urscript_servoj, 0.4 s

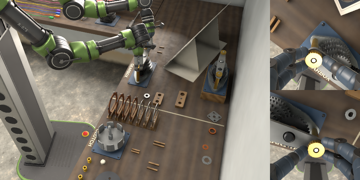R joints -29 21 72 37 -82 106, 519 93 946, 0 -3 -100, 21 -98 3, 19, tips 0 -18 145, 12 18 146, -12 17 147. L joints 11 12 85 38 -89 103, 559 250 944, -2 2 -100, 38 -92 -3, 19, tips 0 19 144, 12 -18 147, -12 -17 146. Torso joints 783. Base. Camera 609 -948 1863, -7 69 -72, 100 9 -1
servoj([-0.5073, 0.3736, 1.2559, 0.6400, -1.4369, 1.8480]) # right
rq_move(217) # right
set_thumb([0.000, -0.018, 0.145]) # right
set_index([0.012, 0.018, 0.146]) # right
set_middle([-0.012, 0.017, 0.147]) # right
servoj([0.1924, 0.2166, 1.4749, 0.6564, -1.5463, 1.8041]) # left
rq_move(217) # left
set_thumb([0.000, 0.019, 0.144]) # left
set_index([0.012, -0.018, 0.147]) # left
set_middle([-0.012, -0.017, 0.146]) # left
set_torso([0.783])
set_base([0.000, 0.000, 0.0000])

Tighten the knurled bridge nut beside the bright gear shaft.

servoj([-0.5471, 0.2829, 1.3856, 0.4379, -1.1414, 2.3979]) # right
rq_move(247) # right
set_thumb([0.000, -0.006, 0.141]) # right
set_index([0.012, 0.009, 0.144]) # right
set_middle([-0.012, 0.007, 0.143]) # right
servoj([0.1873, 0.3184, 1.3350, 0.6555, -1.8623, 1.3367]) # left
rq_move(246) # left
set_thumb([0.000, 0.008, 0.141]) # left
set_index([0.012, -0.008, 0.143]) # left
set_middle([-0.012, -0.009, 0.143]) # left
set_base([0.000, 0.000, -0.0003])
